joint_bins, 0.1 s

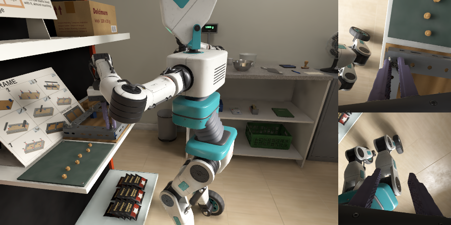R joints 101 81 -74 131 -53 110 -91, 231 -294 107, -26 14 -96, -49 -87 0, 56. L joints 76 102 -57 135 106 -101 165, 256 394 62, 0 0 -100, 77 64 0, 15. Torso joints 316. Base. Camera -322 892 435, 47 -79 -40, -86 -51 -1

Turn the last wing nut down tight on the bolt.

128 128 128 128 128 128 128 112 128 128 128 128 128 128 128 0 128 128 128 128
